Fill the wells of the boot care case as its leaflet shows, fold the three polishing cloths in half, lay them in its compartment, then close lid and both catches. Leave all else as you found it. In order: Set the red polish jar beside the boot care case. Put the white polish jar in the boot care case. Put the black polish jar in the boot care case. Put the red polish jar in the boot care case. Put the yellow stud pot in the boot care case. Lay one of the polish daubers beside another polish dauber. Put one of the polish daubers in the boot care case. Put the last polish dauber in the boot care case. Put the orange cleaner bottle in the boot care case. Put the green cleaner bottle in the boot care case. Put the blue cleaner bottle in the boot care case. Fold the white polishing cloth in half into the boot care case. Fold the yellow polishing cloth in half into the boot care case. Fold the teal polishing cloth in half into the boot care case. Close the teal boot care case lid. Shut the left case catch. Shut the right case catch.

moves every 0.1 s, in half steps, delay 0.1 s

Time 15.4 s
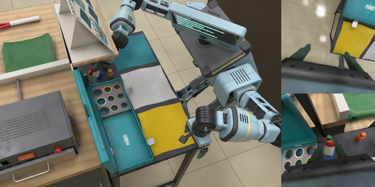C555 R452789489435571474463500593038e506744577 L571764372500600500464500593110e646727370

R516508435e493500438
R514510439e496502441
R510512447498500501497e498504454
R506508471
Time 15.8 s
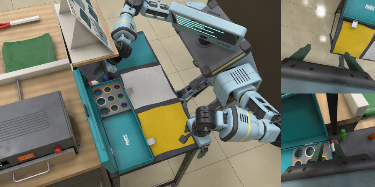C555 R456791475435571474463500593035e504743564 L571764372500600500464500593110e646727370

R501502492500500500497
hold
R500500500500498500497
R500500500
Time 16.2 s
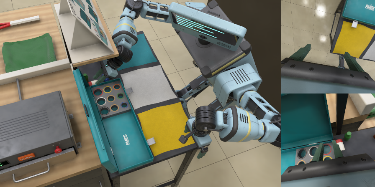C555 R457792471434571474464500593029e504744560 L571764372500600500464500593110e646727370

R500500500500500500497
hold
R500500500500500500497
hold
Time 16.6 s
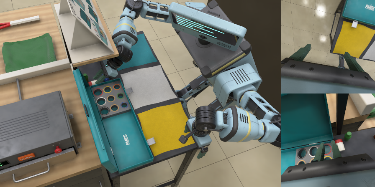C555 R457792471434571474463500593023e504744560 L571764372500600500464500593110e646727370

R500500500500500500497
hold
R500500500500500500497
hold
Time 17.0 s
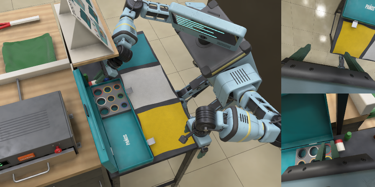C555 R457792471435571474463500593017e504744560 L571764372500600500464500593110e646727370

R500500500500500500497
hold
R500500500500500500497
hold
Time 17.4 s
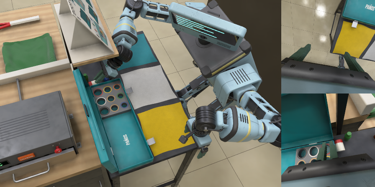C555 R457792471434571474463500593011e504744560 L571764372500600500464500593110e646727370

R501500502500500500508
R501500504
R502498516500500500514
R506498535
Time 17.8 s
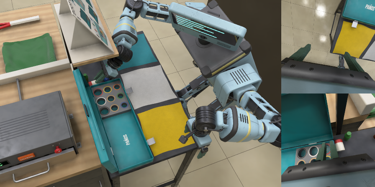C555 R457792471435571474463500593014e504744561 L571764372500600500464500593110e646727370

R511498554500500500511
R514498569
R516496578500500500510
R516496581
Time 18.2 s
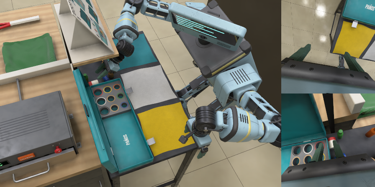C555 R460791484434571474463500593039e505744576 L571764372500600500464500593110e646727370

R516496581500500500508e520496577
R513500580
R511502582500500500504
R507506582
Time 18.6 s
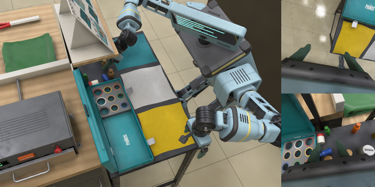C555 R463791499434570473463500593050e509744589 L571764372500600500464500593110e646727370

R502508583502500499503
R500510583
R500510580500500500503
R500514580
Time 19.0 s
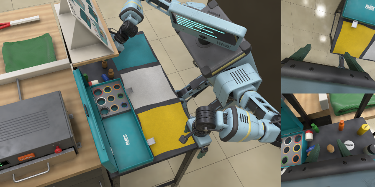C555 R464792517435571473463500593057e516748606 L571764372500600500464500593110e646727370

R501518574
R500524563e539516546
R499526546
R498520527
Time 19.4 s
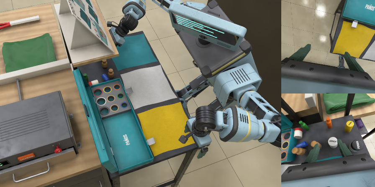C555 R464796532434571473463500593060e526752619 L571764372500600500464500593110e646727370

R498512511
hold
hold
R497502500
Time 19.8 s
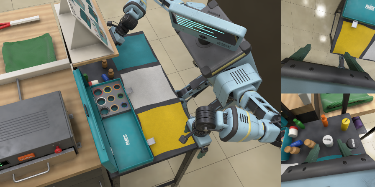C555 R464799536434571473463500593060e528754622 L571764372500600500464500593110e646727370

R496504498
R489514496
R482522493500500500497
R476530491
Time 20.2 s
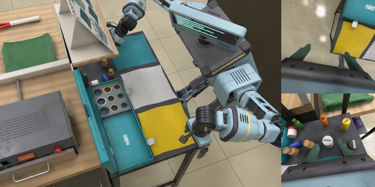C555 R462801535434571473463500593060e527754621 L571764372500600500464500593110e646727370

R474532489
R474532489
R478526491
R488516494
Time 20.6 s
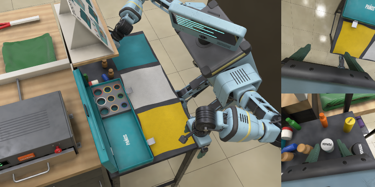C555 R457808533434571473463500593057e524755617 L571764372500600500464500593110e646727370

R495506496
R497502500
hold
hold
hold
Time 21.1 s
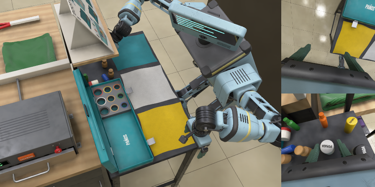C555 R455809533434571473463500593057e522756616 L571764372500600500464500593110e646727370

R500500500500500500495
hold
R500500500500500500495
hold
R500500500500500500495
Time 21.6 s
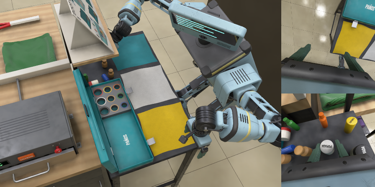C555 R455809533434571474463500593047e522756616 L571764372500600500464500593110e646727370

hold
R500500500500500500495
hold
R500500500500500500495
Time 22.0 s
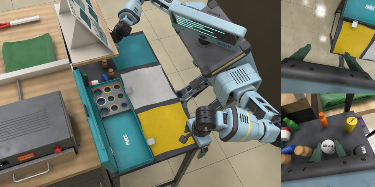C555 R455809533434571473463500593040e522756616 L571764372500600500464500593110e646727370

hold
R500500500500500500495
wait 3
R502496499
R504490502
R508482504
R515480506
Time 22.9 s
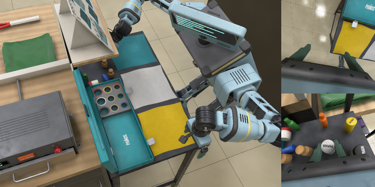C555 R456808533434571473463500593039e523756616 L571764372500600500464500593110e646727370

R520480507
R522482509
R519484508
R512490506
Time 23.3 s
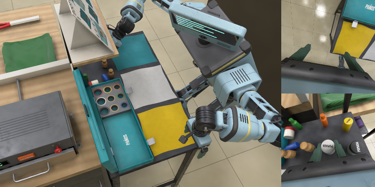C555 R460804535434571473463500593039e525755619 L571764372500600500464500593110e646727370

hold
hold
R500500500
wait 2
R503496498
R508492497
